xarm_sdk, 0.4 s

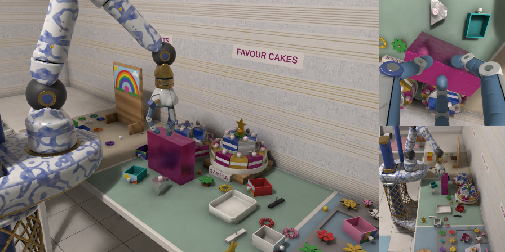R 362 -186 976, 1 0 -100, 12 99 0, 32, tips 0 -24 146, 21 12 147, -21 12 146. Base. Camera -321 -969 1391, 67 65 -36, 70 -71 2
arm.set_servo_cartesian([362.4, -185.6, 975.7, 179.9, 0.3, 173.1])
arm.set_gripper_position(191)
arm.move_thumb(0.0, -23.7, 146.4)
arm.move_index(20.9, 12.1, 146.6)
arm.move_middle(-20.9, 12.0, 146.5)
base.move(0.0, 0.0, 0.0)

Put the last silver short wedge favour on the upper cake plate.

arm.set_servo_cartesian([301.9, -221.2, 916.6, 180.0, -0.2, 179.3])
arm.set_gripper_position(189)
arm.move_thumb(0.0, -23.7, 146.3)
arm.move_index(21.0, 12.2, 146.5)
arm.move_middle(-20.9, 12.1, 146.4)
base.move(0.0, 0.2, 0.0)
